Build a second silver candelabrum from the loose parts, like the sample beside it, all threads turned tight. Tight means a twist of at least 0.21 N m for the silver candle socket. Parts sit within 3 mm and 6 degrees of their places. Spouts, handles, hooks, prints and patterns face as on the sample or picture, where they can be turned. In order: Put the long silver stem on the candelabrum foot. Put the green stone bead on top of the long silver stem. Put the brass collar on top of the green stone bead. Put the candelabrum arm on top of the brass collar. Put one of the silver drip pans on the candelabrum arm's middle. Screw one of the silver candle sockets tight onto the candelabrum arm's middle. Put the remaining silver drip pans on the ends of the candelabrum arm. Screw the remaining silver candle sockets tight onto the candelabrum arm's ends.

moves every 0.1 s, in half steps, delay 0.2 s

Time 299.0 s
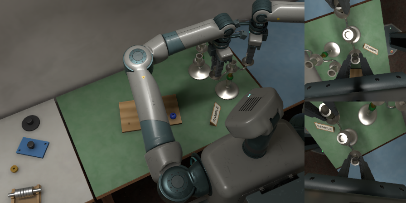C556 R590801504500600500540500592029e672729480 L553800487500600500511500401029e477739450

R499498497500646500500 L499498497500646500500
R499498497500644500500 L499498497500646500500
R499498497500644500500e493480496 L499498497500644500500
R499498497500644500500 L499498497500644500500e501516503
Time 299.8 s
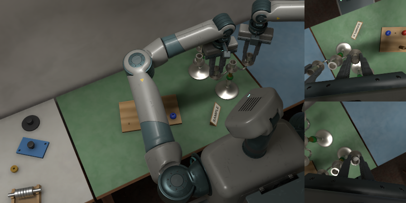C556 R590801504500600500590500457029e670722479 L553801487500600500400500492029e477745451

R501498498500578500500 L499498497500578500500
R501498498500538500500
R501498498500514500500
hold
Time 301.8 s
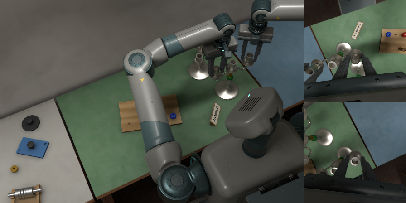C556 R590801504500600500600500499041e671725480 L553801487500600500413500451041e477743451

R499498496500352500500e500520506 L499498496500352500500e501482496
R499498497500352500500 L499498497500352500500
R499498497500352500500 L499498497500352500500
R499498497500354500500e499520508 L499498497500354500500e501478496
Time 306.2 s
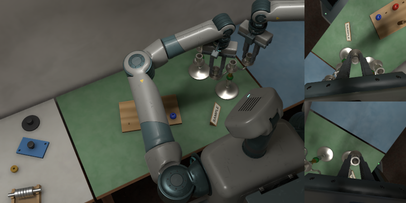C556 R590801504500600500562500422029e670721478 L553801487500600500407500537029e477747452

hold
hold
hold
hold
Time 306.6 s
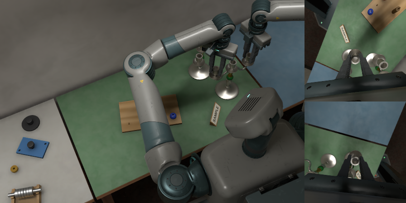C556 R590801504500600500553500415029e670721478 L553801487500600500411500546029e477747452

R501498498500498500513 L499498497500500500513
hold
hold
hold
R497496495500476500500e497498501 L497498495500476500500
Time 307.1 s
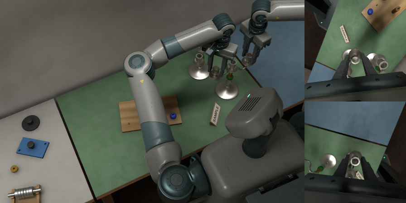C556 R590801504500600500553500415042e670721478 L553801487500600500411500546042e478747452

R497496495500432500500 L497498495500432500500
R499496497500392500500 L499498497502392501500e501486498
R499498497500366500500 L499498497502366501500
R501498498500358500500e503524509 L501498498500356500500
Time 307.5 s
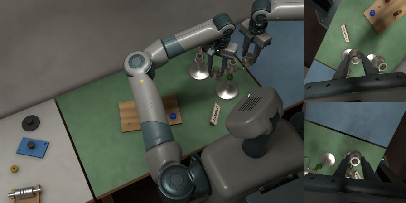C556 R590801504500600500569500428042e670721478 L553801487500600500404500528042e477747451

R499498497500354500500 L499498496500354500500
R499498497500352500500e502520507 L499498497500352500500e501482498
R499498497500352500500 L499498497500352500500
R499498497500352500500 L499498497500352500500
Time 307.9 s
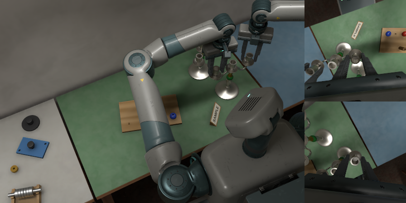C556 R590801504500600500600500497042e671725480 L553801487500600500412500452042e477744451

R499498497500352500500e502520507 L499498496500352500500e501482496
R499498497500352500500 L499498496500354500500
R499498497500352500500 L499498497500354500500
R499498496500354500500e502518507 L499498497500352500500e502476494
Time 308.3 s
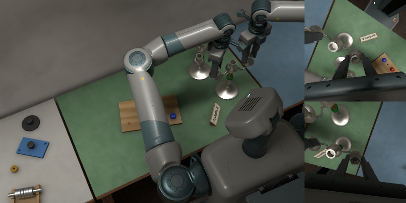C556 R590801504500600500570500572042e671728481 L553801487500600500475500403042e477740450

R499498496500354500500 L499498497500352500500
R499498497500352500500 L499498497500352500500
R499498497500352500500e500518506 L499498497502352501500
R499498497500352500500 L499498497500352500500
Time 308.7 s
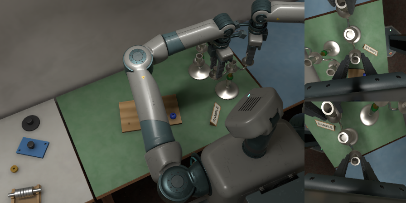C556 R590801504500600500496500600042e672731481 L553801487500600500554500416042e477736450

R499498497500352500500e499514504 L499498497500352500500e504474495
R499498496500352500500 L499496496501352498500
R499498497500352500500 L499498496500352500500
R499496497500378500500e498512506 L499498497502378501500e506474494
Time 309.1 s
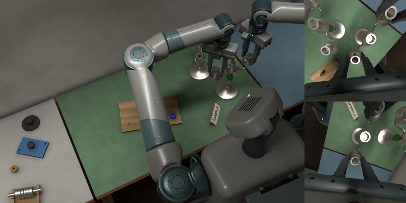C556 R590801504500600500424500565042e672734482 L553801488500600500598500482042e478732448

R499498497500422500500 L499498497500422500500
R499498497500462500500
L499498497501486498500
L497498497
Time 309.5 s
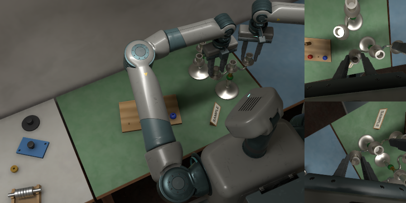C556 R590801504500600500400500509042e672735482 L553801487500600500590500543042e478729448

hold
R499496497500500500460 L499498496500500500460
R499496496500500500460 L499498496500500500460
R499496497500500500469 L499498496500500500460
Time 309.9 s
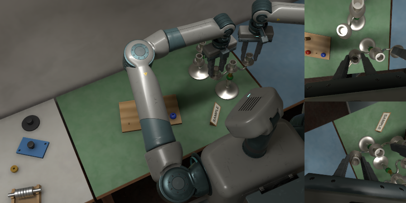C556 R590801504500600500400500505042e672735482 L553801487500600500589500546042e478728447

L499498497500500500490
R499498496500524500500 L499498497500524500490
R499498496500566500500 L499498497500566500490
R499498496500606500500e496490499 L499498497500606500500e499526508
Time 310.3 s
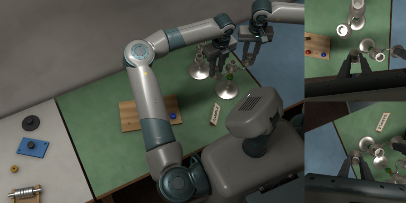C556 R590801504500600500400500505029e672735482 L553801487500600500589500546029e478729448

R499498497500630500500 L499498497500630500500
R499498496500640500500 L499498497500640500500
R499498497500644500500e494484498 L499498497500644500500e500528506
R499498497500644500500 L499498497500644500500
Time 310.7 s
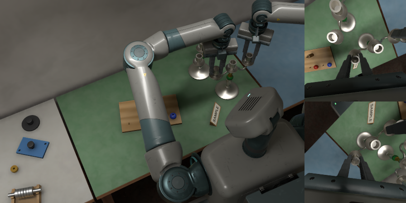C556 R590801504500600500418500557029e672734482 L553801487500600500600500492029e477733449

R499498497500644500500 L499498496500644500500
R499498497500644500500e492482497 L499498497500644500500
R499498497500644500500 L499498497500646500500
R499498497500646500500 L499498497500646500500e501522504
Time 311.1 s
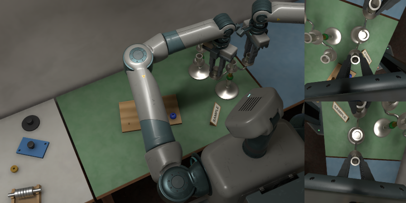C556 R590801504500600500484500599029e672731481 L553801487500600500563500423029e477737450

R499498497500646500500 L499498497500644500500
R499498497500646500500e495480496 L499498497500644500500
R499498497500644500500 L499498497500644500500
R499498497500644500500 L499498497500644500500
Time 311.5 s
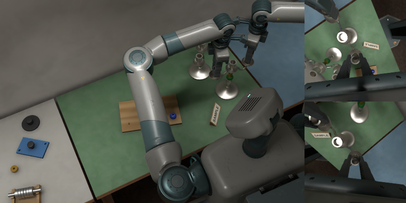C556 R590801504500600500560500580029e671728480 L553801487500600500488500401029e477741450

R499498497500644500500e495482496 L499498497500644500500
R499498497500644500500 L499498497500644500500
R499498497500644500500e493478496 L499498497500646500500e503516503
R499498497500644500500 L499498497500646500500
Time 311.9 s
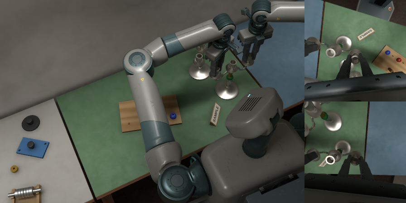C556 R590801504500600500599500513029e671725480 L553801487500600500421500439029e477745451

R499498497500646500500 L499498497500646500500
R499498497500622500500e493482496 L499498496500620500500
R499496497500578500500 L499498496500578500500
hold
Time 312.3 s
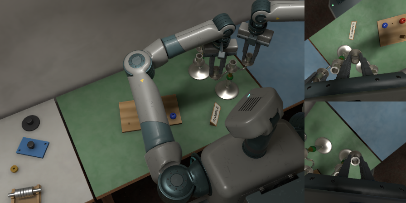C556 R590801504500600500578500438029e670722479 L553801487500600500401500515029e477747452

R499496497500514500500
hold
hold
hold
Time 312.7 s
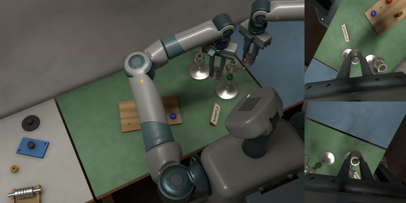C556 R590801504500600500561500421029e670720478 L553801487500600500408500538029e477748452

R499496497500500500513 L499498497500500500513
hold
L499498497
hold
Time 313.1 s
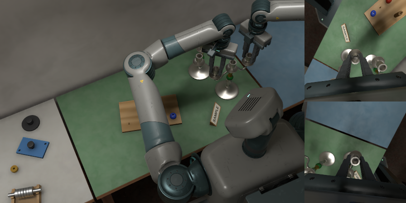C556 R590801504500600500561500420042e670720478 L553801487500600500408500538042e477748452

R499500497500492500500 L499498497500492500500
R499498497500454500500 L499498497500454500500e501490498
R499498497500410500500 L499498497500410500500
R499498496500376500500e504520508 L499498497500376500500
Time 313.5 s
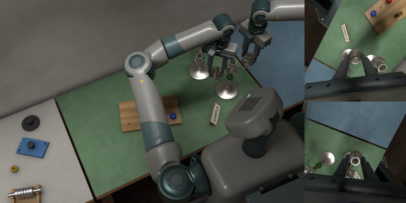C556 R590801504500600500565500424042e670721478 L553801487500600500405500532042e477747452

R499498496500360500500 L499498496500362500500
R499498497500356500500 L499498496500356500500
R499498497500354500500e503522509 L499498497500354500500
R499498497500352500500 L499498497502352501500
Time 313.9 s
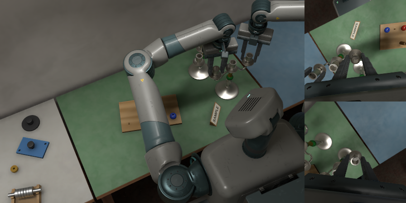C556 R590801504500600500599500486042e670724479 L553801487500600500407500463042e477745451

R499498497500352500500 L499498497502352501500e499478496
R499498497500352500500e502520507 L499498496500352500500
R499498497500352500500 L499498497500352500500
R499498497500352500500 L499498497500352500500
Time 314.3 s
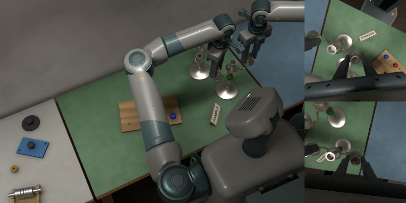C556 R590801504500600500578500563042e671728481 L553801487500600500464500407042e477741451

R499498497500352500500e503518505 L499498497500352500500
R501498496500354500500 L499498496501352498500
R499496496500354500500 L499498496500352500500e502476494
R499498496500352500500 L497496497500354500500
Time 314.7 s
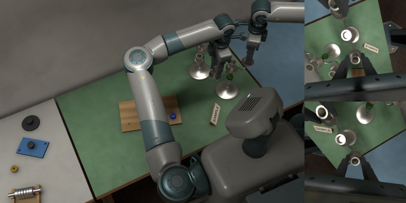C556 R590801504500600500507500600042e672731481 L553801487500600500544500410042e477738450

R499498497500352500500e496514507 L499496497500354500500
R499498497500352500500 L499498497500352500500
R499498497500352500500 L499498497500352500500e506470494
R499498497500352500500 L499498496500352500500
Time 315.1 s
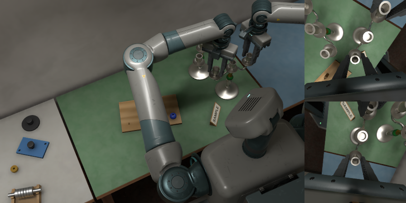C556 R590801504500600500432500573042e672733482 L553801487500600500595500470042e477734449

R499498497500360500500 L499498497500360500500
R499498497501398498500e496508505 L499498497502398501500
R499498497 L499498497503442499500
hold
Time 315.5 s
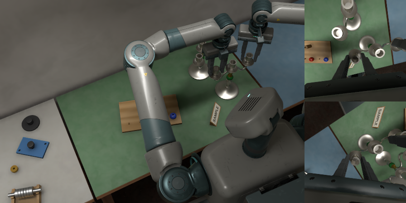C556 R590801504500600500400500506042e672736483 L553801487499600500590501544042e478729448

R499498496500492500500
L499498497500498500500
R499498497500500500460 L501498498500500500460
R499498497500500500460 L501498496500500500460
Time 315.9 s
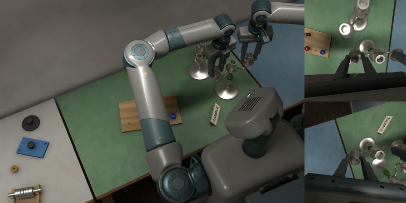C556 R590801504500600500400500496042e672736483 L553801487500600501585500553042e478728447

R499498497500500500471 L499498496500500500470
hold
R499498497500508500500 L499498496500508500500
R499498497500546500500 L499498496500546500500
R499498497500588500500 L499498496500588500500e498520506
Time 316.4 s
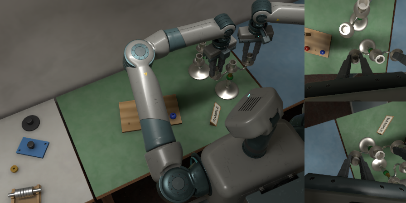C556 R590801504500600500400500496029e672736483 L553801487500600500585500553029e478728447

R499498497500622500500 L499498496500622500500
R499498497500636500500e496486499 L499498496500636500500
R499498497500642500500 L499498496500642500500
R499498497500644500500 L499498496500644500500
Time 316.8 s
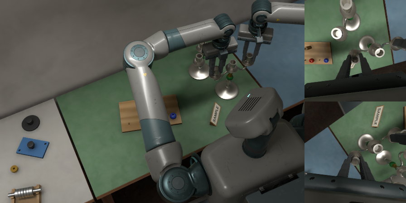C556 R590801504500600500409500542029e672734482 L553801487500600500600500510029e477732448

R499498497500644500500e497484497 L499498496499644502500e504528508
R499498497500644500500 L499498496499646502500
R499498497500644500500 L499498496499646502500
R499498497500644500500e495482496 L499498497500644500500
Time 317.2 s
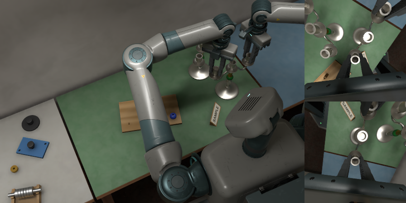C556 R590801504500600500466500594029e672732482 L553801487500600500577500436029e477737449

R499498497500644500500 L499498497500644500500e503522505
R499498497500644500500 L499498497500644500500
R499498497500646500500 L499498497500644500500
R499498497500646500500e494484498 L499498497500644500500
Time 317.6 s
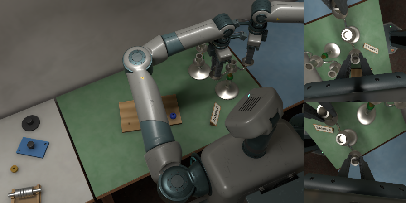C556 R590801504500600500544500590029e671729481 L553801487500600500507500400029e477740450

R499498497500646500500 L499498497500646500500
R499498497500644500500e495478496 L499498497500646500500
R499498496500644500500 L499498497500644500500
R499498496500644500500 L499498497500644500500e503514503
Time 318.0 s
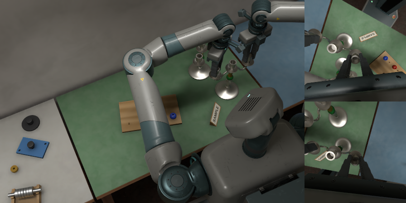C556 R590801504500600500595500531029e671726480 L553801487500600500433500426029e477744451

R499498497500644500500 L499498497500644500500
R499498497500638500500e491478495 L499498497500638500500
R499498497500600500500 L499498497500600500500
R499498497500558500500 L499498497500558500500
